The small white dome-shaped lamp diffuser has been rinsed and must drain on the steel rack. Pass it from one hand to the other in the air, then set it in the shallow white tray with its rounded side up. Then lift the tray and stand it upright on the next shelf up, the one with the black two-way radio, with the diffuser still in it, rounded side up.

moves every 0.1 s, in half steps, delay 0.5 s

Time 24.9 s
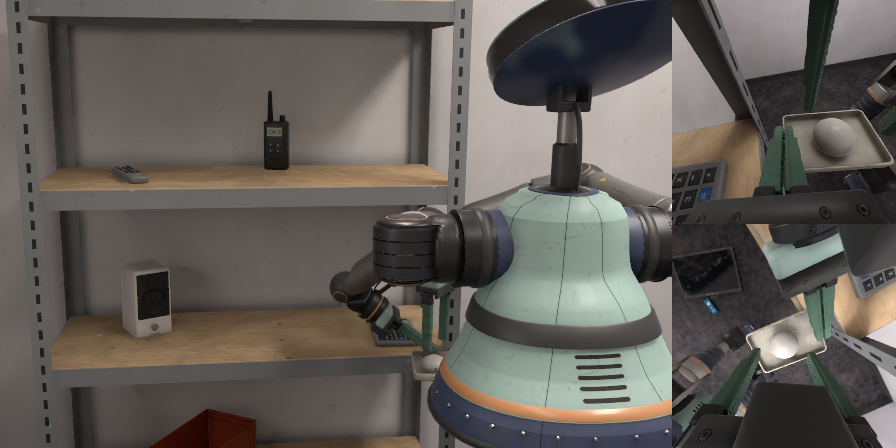C510 R551632631500600500551500586068e616548618 L554642647583556496496498400002e542568604

R504498499 L401464495500466500500
L402458492499464498500
R503498497 L410452490499464498500
L414448489498464501500
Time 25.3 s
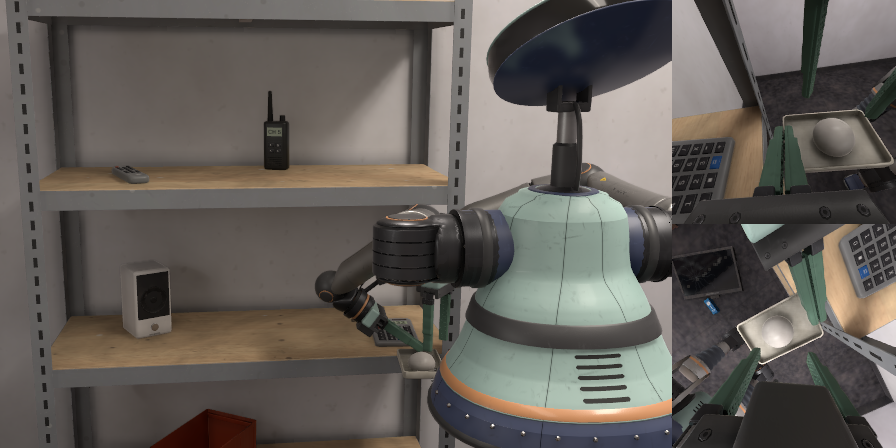C510 R551632631500600500551500586068e617548618 L545641648582556504506498400002e538566605

R504498499 L420440488498464501500
R504498499 L427434485500464500500e476444494
R504498499 L432426482500464500500e476424488
R503498497 L438422480499464498500e481424485
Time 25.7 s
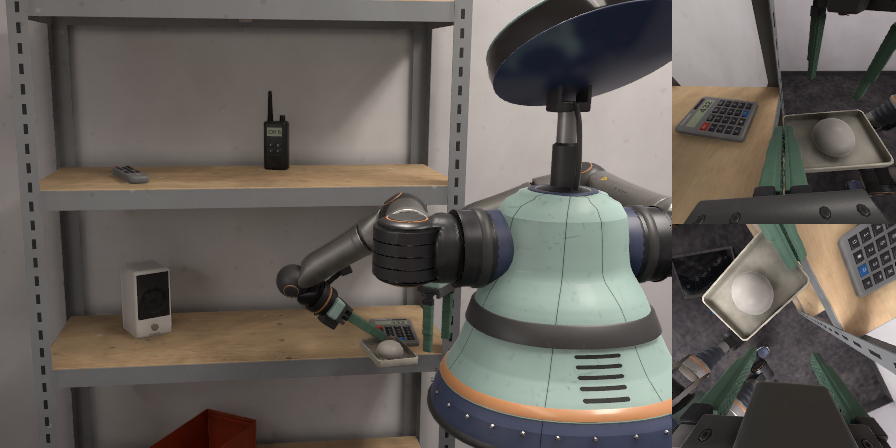C510 R552632631500600500551500586080e617548618 L523633647579556525531498405002e530561606

R505498496 L446416478499466498500e490418478
R506498498 L448412477500466500500e494412471
R506498498 L452408476500466500500e503422468
R504498499 L456406475500468500500e507422460
